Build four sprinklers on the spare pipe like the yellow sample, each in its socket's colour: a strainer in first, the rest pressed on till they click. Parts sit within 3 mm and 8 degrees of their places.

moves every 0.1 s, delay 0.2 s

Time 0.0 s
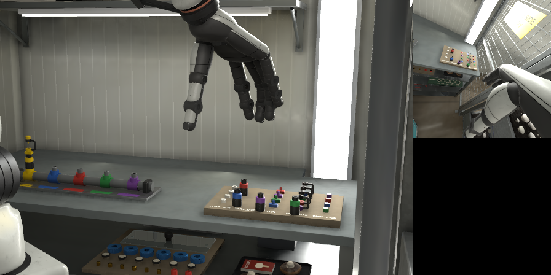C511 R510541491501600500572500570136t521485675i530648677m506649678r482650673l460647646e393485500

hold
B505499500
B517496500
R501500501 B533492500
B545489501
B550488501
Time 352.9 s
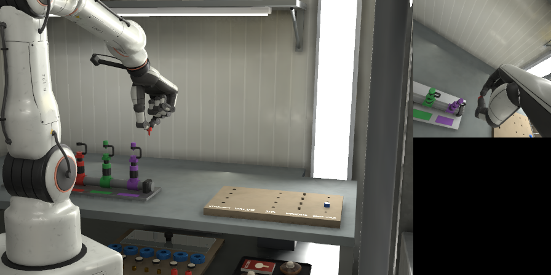C511 R455572637501600500543499590000t524552655i526580658m509564590r486561580l469560572e417485507

R440486515500493501500
R439493515500494501500
R442502515500494502500
R451514513500495502500
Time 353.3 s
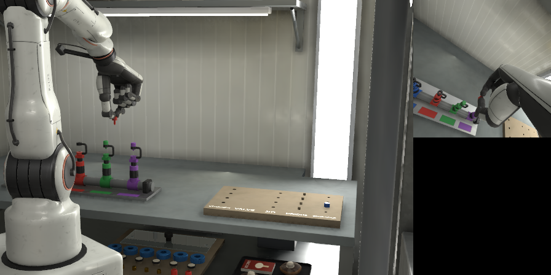C511 R429566644502600500535499594000t524552655i526580658m509564590r486561580l469560572e418485509

R462522509500497502500
R476523505500498502500
R487518503
R495509501501499501500
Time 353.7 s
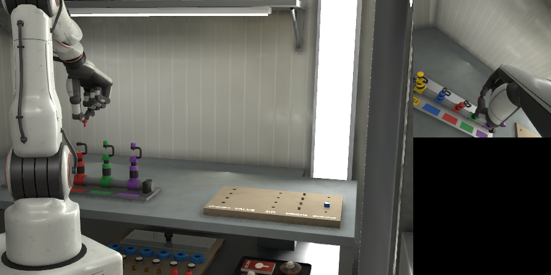C511 R409572649501600499529500596000t524552655i526580658m509564590r486561580l469560572e418485516

Rt501509496i501491495m500501499
R501500499t501506497i501494496
Ri501495497
Rm500499501
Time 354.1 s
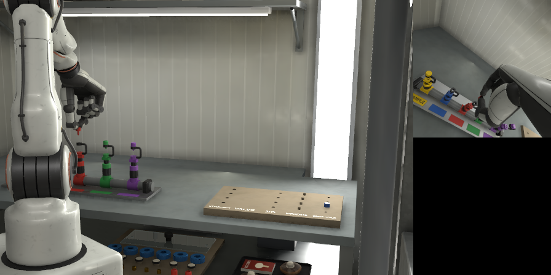C511 R407576649500600500528500596000t524552655i526580658m509564589r486561580l469560572e418485517

hold
R501499499
R502499498
hold
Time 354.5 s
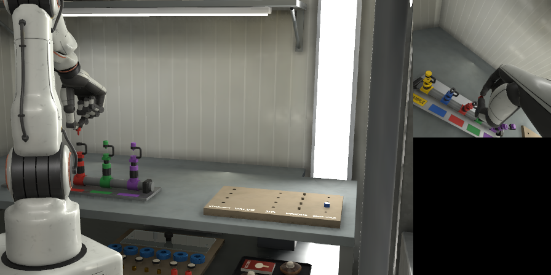C511 R407576649500600500528500596000t524552655i526581657m509563590r486561580l469560572e418485517

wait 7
R501500499
R501502498
R501503498
R500503498
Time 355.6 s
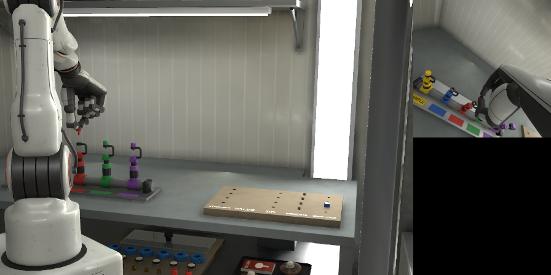C511 R407576649500600500528500596000t524552655i526581657m509563590r486561580l469560572e418485517

R500503498
R501503497
R501503498
R501503499
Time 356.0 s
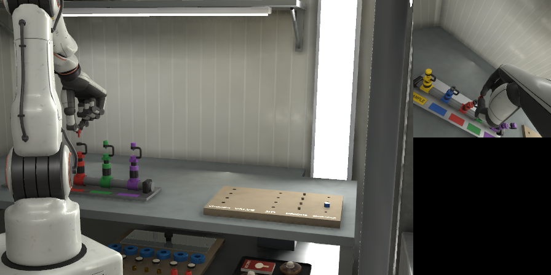C511 R407578649500600500528500596000t524552655i526581657m509563590r486561580l469560572e418485517

R501505499
R501505499
R500504499
R500504499
